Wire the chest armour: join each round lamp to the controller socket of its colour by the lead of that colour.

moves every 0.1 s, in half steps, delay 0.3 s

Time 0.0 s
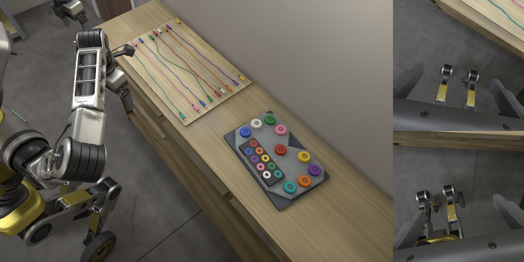C559 R436669381500600501580500440110e439627310 L391670458500600500580500440110e321627445

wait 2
R496506501501506504500
R492512502505514509500e498500492
R489518505506522515500e494500487
R483524507508530521500e493500483
R480530510510540526500e494502479
R479530514512550532500e492504473
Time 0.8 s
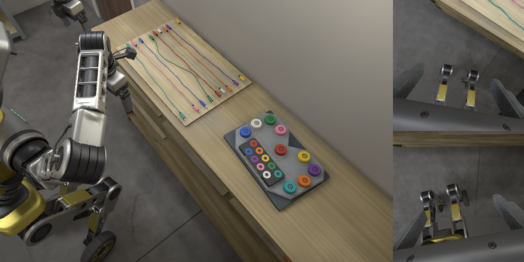C559 R434672382494600504574507433110e438627308 L391670457500600500580500440110e321627445

R478530517514560540500e490506472
R479526521514568546500e488508468
R483522526511576551500e490510465
R491518528510582555500e490510465
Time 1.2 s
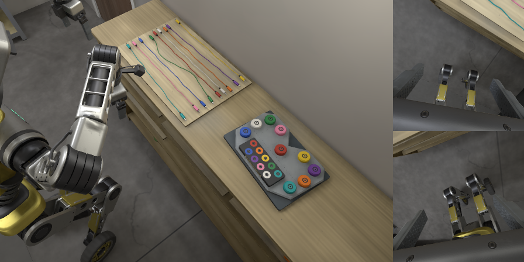C559 R430678385474595518541527413110e436628303 L391670458500600500580500440110e321628445

R502514529509586558500e489512464
R514510527505588561500e489514464
R526510526505588565500e488516466
R537510520503588566500
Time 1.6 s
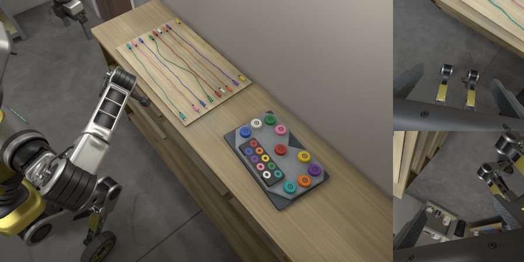C559 R428682390458578546472537411110e434630296 L391670457500600500580500440110e321627445

R546512514502584564500
R550516506501576560500
R549520498499568554500
R544522493498560549500
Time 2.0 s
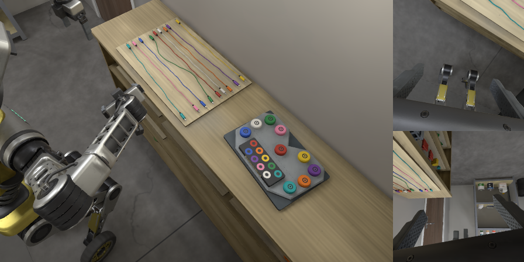C559 R435685395464556575413509452110e432634288 L391670458500600500580500440110e321628445

R537522491498550542500
R531518491499538534500
R521514494499526523500
R512508497499514511500
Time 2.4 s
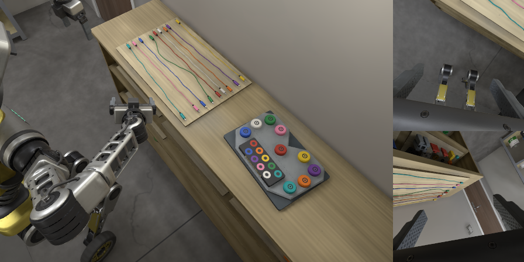C559 R444689394482546587404473495110e430636284 L391670457500600500580500440110e321628445

R504504499499506502500
hold
hold
hold
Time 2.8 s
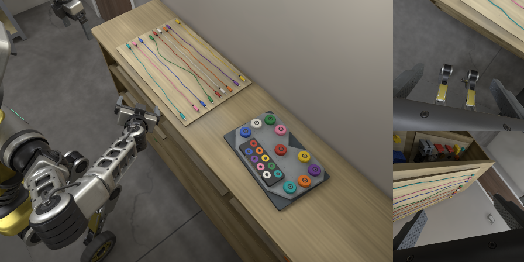C559 R447691393488545589408462507110e430637283 L391670458500600500580500440110e321628445

R502498499501500502500
R507492504504506505500
R520480511509516510500
R534468515514526519500
R547460517519536530500
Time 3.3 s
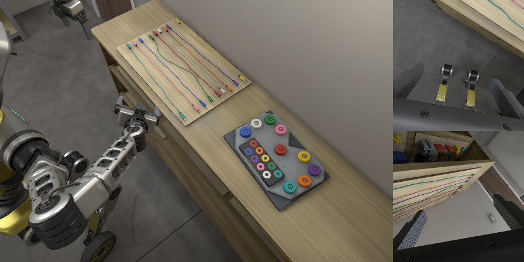C559 R448691393489544589409460509110e430637282 L391670458500600500580500440110e321628445

R559452516524546539500
R570448511529552548500
R577448506532554559500
R579454500535556569500
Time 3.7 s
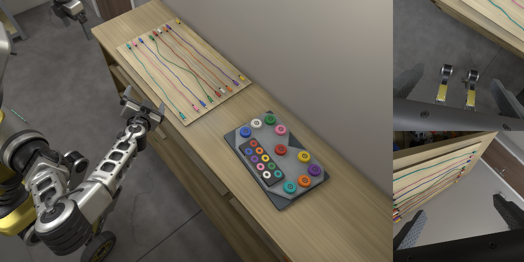C559 R458682396505531595423441524110e432643279 L391670458500600500580500440110e321628445

R576466494534556580500
R564482491532554588500
R552498491532550593500e535568506
R534514494526546596500e539570513
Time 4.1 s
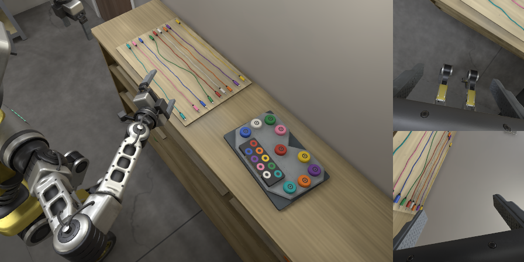C559 R474673396533518593475407527110e437656276 L391670457500600500580500440110e321628445

R512526499521538598500e538560524
R490534503513532594500e538554530
R470536505506528590500e538548537
R452534506500522584500e535538542
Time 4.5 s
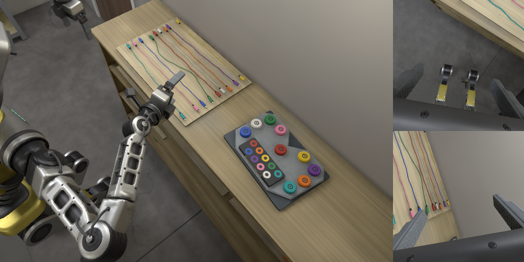C559 R481675395546530583549413504110e445669279 L391670457500600500580500440110e321627445

R441530505493516575500e531530543
R434524503488512566500e530526543
R432518497485508556500e529520541
R436514494484504546500e521512537
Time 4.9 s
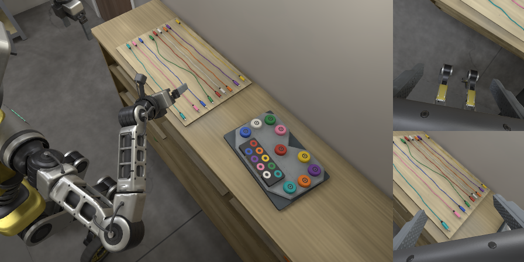C559 R472682397533555577590458491110e452678287 L391670458500600500580500440110e321627445

R443508492484502536500e518506532 Le498500501
R455506490485500525500
R469502493489500518500
R482502495493500511500
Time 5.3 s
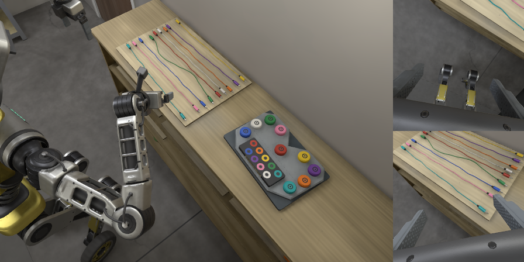C559 R458685396513572568599492490110e457681295 L391670458500600500580500440110e321627445

R491500498
R498500499
R500500500500500500500
hold
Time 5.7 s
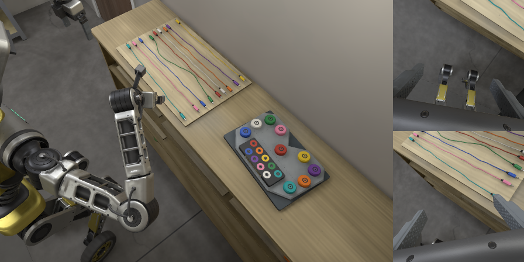C559 R454685394507577564599500490110e459681299 L391670458500600500580500440110e321627445

hold
L500502500
L501508498496498499500
L501516496491494497500e495520518
Re499498498 L503524495486490494500e488532531
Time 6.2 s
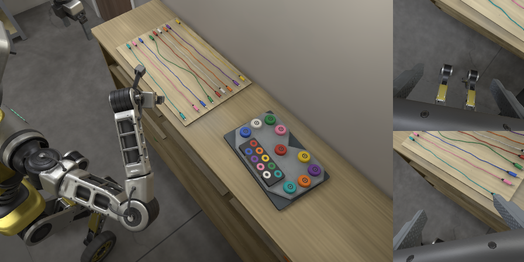C559 R454685394507577564599500490110e459681299 L391670457500600500580500440110e321627445

L502532493479486492500e485540540
L502534491474482491500e480546546
L500538492470476490500e474558552
L496538493466470489500e466568554
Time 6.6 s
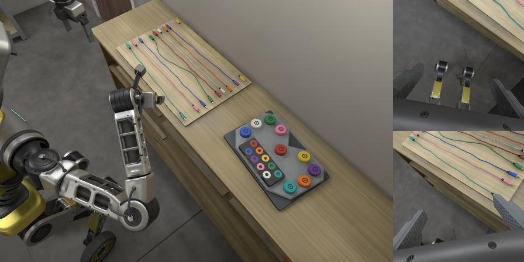C559 R454685394507577564599500490110e459681298 L392675456504599490584491446110e319633451

L490536495464466490500e460578554
L485532500462462490500e452584548
L481528508460456491500e444590542
L473526514458452492500e435592534
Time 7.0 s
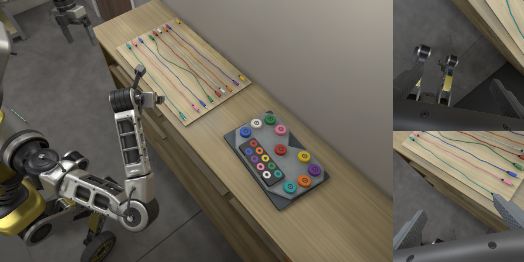C559 R454685394507577564599500490110e459681298 L391683454516594468591474469110e312647462

L464522521458448494500e428590523
L459520529460446497500e424586512
L452518535461444501500e421578500
L447516539464444504500e418570491
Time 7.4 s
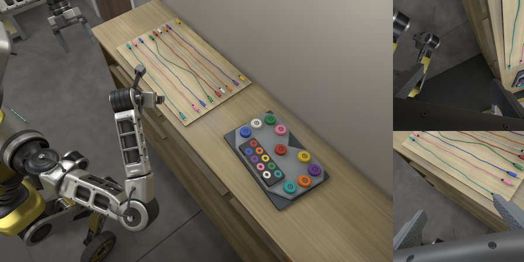C559 R454685394507577564599500490110e459681298 L385689457536580451593465512110e298666469

Re500498500 L440514538468444505500e417558481
L440512537471446507500e419546474
L440512537475450507500e424532470
L443510532479454508500e435524469
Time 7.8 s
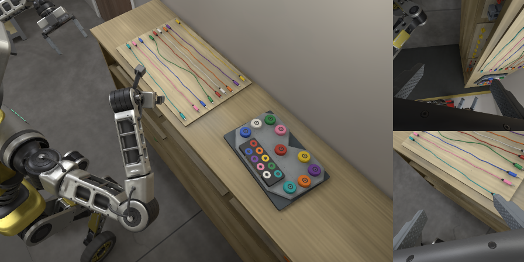C559 R454685394507577564599500490110e459681298 L374692465556567451579476557110e280681467

L447508526481458508500e443518469
L454506522486464508500e452504472
L461504518490472507500e462502476
L470502511492478507500e472500481
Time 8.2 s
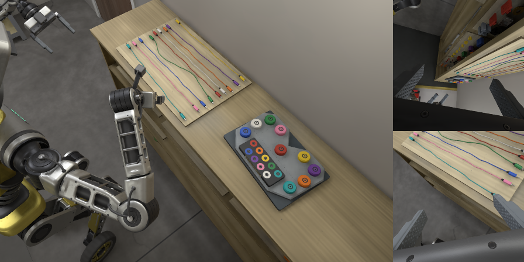C559 R454685394507577564599500490110e459681298 L361694472568563463554491584110e266687461

L479502508493484504500e479500485
L488500503497490503500
hold
hold
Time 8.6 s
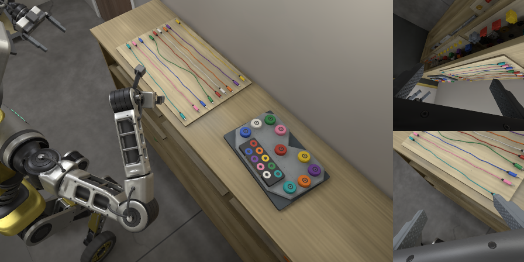C559 R454685394507577564599500490110e459681298 L355695475571564471538500592110e259687456

hold
B500500499
B500500495
B500500488
B500500481
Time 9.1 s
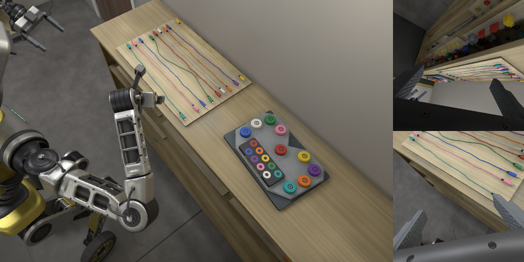C559 R454685394507577564599500490110e458681298 L354695475571564472537500593110e258687456

L500500500 B500500475
R501500498 B500500469
B500500463
L502500499 B500500457
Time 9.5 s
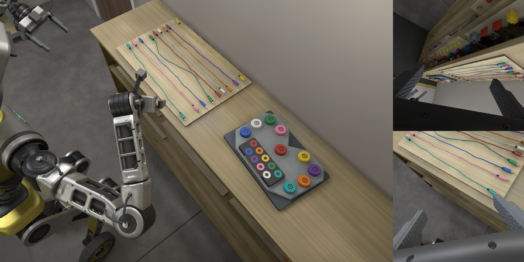C559 R456685388510577563599500485110e456681292 L360695474569564468542500591110e264687460

B500500451
B500500446
B500500441
B500500436
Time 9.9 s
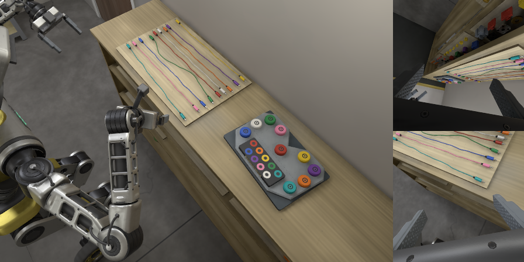C559 R459685373518577562596500472110e447681277 L376695470565564459553500585110e278687469

B500500432
R499500498 L502500499 B500500428
B500500425
B500500422
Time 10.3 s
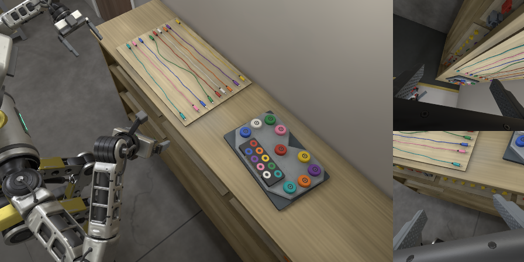C559 R461685350529577557589500455110e431681258 L397695461556564448568500573110e301687478

B500500419
B500500417
B500500416
B500500415
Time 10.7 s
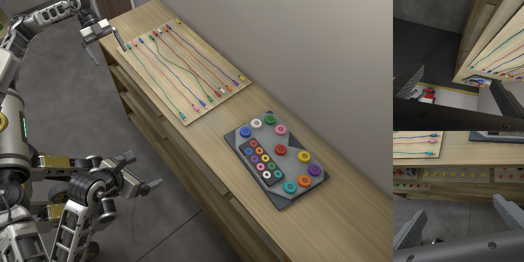C559 R457685321542577549576500435110e406680239 L421695445542564436583500556110e331687483

B500500414
L500500500500502500500 B500500414
B500500415
B500500416
